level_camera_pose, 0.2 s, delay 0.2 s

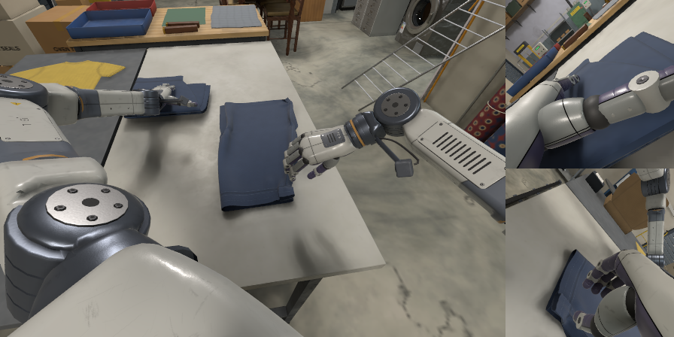R 116 413 344, -24 96 15, -96 -21 -18, 32, tips 15 23 124, 21 70 126, 4 71 125, -12 71 122, -28 73 109. L -314 515 760, -5 92 38, 10 39 -92, 96, tips 122 -1 31, 26 -137 104, 4 -145 110, -15 -136 107, -35 -119 91. Base. Head 41 49. Camera 520, 0 75 66, 100 0 0
R529603336476596515404479482032t500500500i500500500m500500500r500500500l500500500 L421629440495592538510539408096t500500500i500500500m500500500r500500500l500500500 B500500500 E500500

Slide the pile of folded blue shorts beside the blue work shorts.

R529603336476596515404479482033m500501500 L422631437496593536510536407095i500499499m499511508r500513509
